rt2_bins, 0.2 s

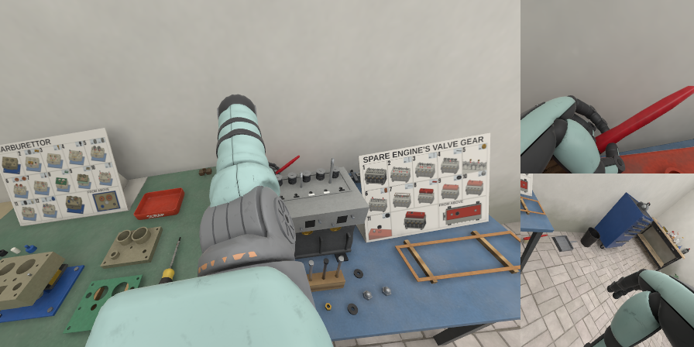R 456 -326 1074, 0 0 -100, 98 21 0, 81, tips 13 -10 103, 18 89 104, 3 90 105. L 211 723 814, 81 -7 -59, -6 -100 4, 4, tips 14 -27 90, 16 -49 90, 5 -38 52. Base. Head 80 39. Camera 80 86 1365, 5 77 -64, 97 -18 -14

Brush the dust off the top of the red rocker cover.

0 128 128 128 128 128 128 0 128 128 128 128 128 128 128 128 128 150 121 128 128 126 121 255 128 128 128 128 128 128 128 128 128 128 128 128 128 128
